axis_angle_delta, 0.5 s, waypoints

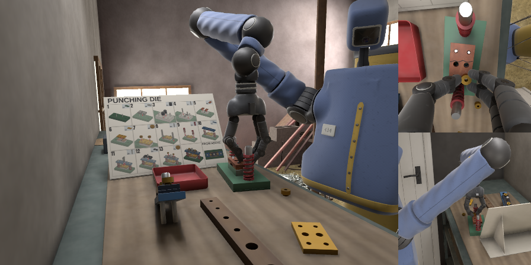R 557 -2 91, -1 0 -100, -96 27 1, 10, tips 0 -17 176, 15 16 177, -15 15 177. Camera 1019 638 281, -43 -89 -15, -90 44 -3

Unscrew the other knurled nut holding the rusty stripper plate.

position: 0.0 0.1 0.0; rotation: 0.01 -0.01 1.00 27.6; gripper: 0.0; thumb: 0.0 2.1 -0.9; index: 0.0 -1.8 -0.6; middle: 0.0 -1.6 -0.7
